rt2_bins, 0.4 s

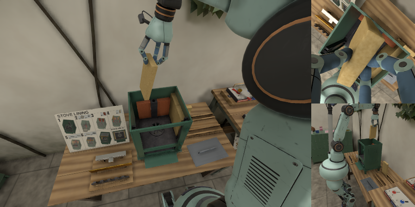R 482 128 627, 7 23 -97, 16 -96 -22, 17, tips 0 -25 147, 7 9 143, -8 9 142. Base. Head -10 49. Camera 49 196 875, 64 -12 -76, -18 -98 0

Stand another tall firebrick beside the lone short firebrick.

0 108 158 67 125 147 104 252 128 128 128 128 128 128 128 128 128 128 128 128 128 128
